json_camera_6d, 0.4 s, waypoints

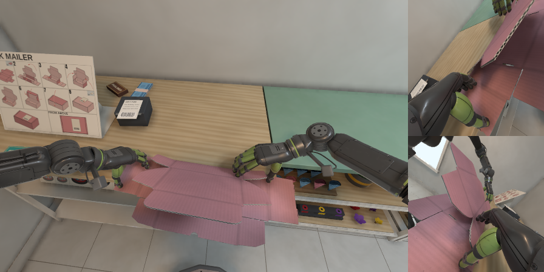R 156 126 608, -36 70 61, -93 -23 -28, 96, tips 19 -12 123, 20 100 126, 4 106 125, -13 106 121, -28 104 102. L -235 127 632, 2 67 75, -68 56 -48, 82, tips 15 2 124, 21 -96 125, 4 -94 125, -12 -96 122, -27 -96 107. Base. Head 7 48. Camera 571, 0 -67 -74
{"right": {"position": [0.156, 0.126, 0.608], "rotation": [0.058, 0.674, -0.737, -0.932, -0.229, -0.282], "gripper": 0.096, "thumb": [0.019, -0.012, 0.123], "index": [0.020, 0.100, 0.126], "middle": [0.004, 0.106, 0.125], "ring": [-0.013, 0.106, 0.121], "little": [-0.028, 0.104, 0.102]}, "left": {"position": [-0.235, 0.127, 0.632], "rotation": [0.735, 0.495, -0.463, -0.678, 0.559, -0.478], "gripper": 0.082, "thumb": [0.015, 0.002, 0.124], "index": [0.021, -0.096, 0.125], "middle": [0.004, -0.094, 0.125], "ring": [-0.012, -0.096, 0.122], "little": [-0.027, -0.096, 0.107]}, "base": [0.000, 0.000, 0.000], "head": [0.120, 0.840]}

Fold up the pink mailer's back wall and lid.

{"right": {"position": [0.152, 0.141, 0.622], "rotation": [0.080, 0.702, -0.708, -0.945, -0.172, -0.277], "gripper": 0.096, "thumb": [0.007, -0.012, 0.121], "index": [0.024, 0.098, 0.126], "middle": [0.004, 0.106, 0.125], "ring": [-0.013, 0.107, 0.121], "little": [-0.028, 0.105, 0.102]}, "left": {"position": [-0.235, 0.138, 0.640], "rotation": [0.738, 0.485, -0.470, -0.674, 0.562, -0.480], "gripper": 0.067, "thumb": [0.021, -0.011, 0.126], "index": [0.021, -0.096, 0.125], "middle": [0.004, -0.097, 0.125], "ring": [-0.012, -0.096, 0.122], "little": [-0.028, -0.096, 0.106]}, "base": [0.000, 0.000, 0.000], "head": [0.120, 0.840]}
